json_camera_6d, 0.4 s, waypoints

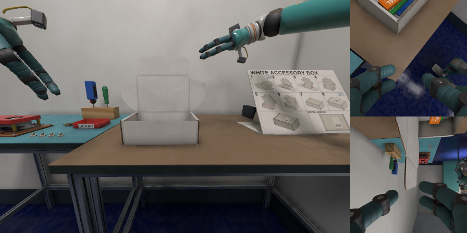R 110 -234 441, -92 31 25, -16 28 -95, 28, tips 0 -23 145, 12 22 147, -12 22 146. L -266 -56 234, 43 84 34, 58 4 -82, 36, tips 0 27 146, 12 -26 146, -12 -26 146. Base. Head 0 12. Camera 967, 0 -98 -21
{"right": {"position": [0.110, -0.234, 0.441], "rotation": [0.359, 0.909, 0.213, -0.160, 0.285, -0.945], "gripper": 0.028, "thumb": [0.000, -0.023, 0.145], "index": [0.012, 0.022, 0.147], "middle": [-0.012, 0.022, 0.146]}, "left": {"position": [-0.266, -0.056, 0.234], "rotation": [0.697, -0.544, 0.467, 0.576, 0.037, -0.817], "gripper": 0.036, "thumb": [0.000, 0.027, 0.146], "index": [0.012, -0.026, 0.146], "middle": [-0.012, -0.026, 0.146]}, "base": [0.000, 0.000, 0.000], "head": [-0.001, 0.212]}

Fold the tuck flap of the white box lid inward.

{"right": {"position": [0.063, -0.218, 0.460], "rotation": [0.359, 0.911, 0.205, -0.160, 0.277, -0.948], "gripper": 0.028, "thumb": [0.000, -0.023, 0.145], "index": [0.012, 0.022, 0.147], "middle": [-0.012, 0.022, 0.146]}, "left": {"position": [-0.276, -0.097, 0.326], "rotation": [0.747, -0.633, 0.202, 0.399, 0.184, -0.898], "gripper": 0.037, "thumb": [0.000, 0.027, 0.146], "index": [0.012, -0.026, 0.146], "middle": [-0.012, -0.026, 0.146]}, "base": [0.000, 0.000, 0.000], "head": [-0.004, 0.214]}
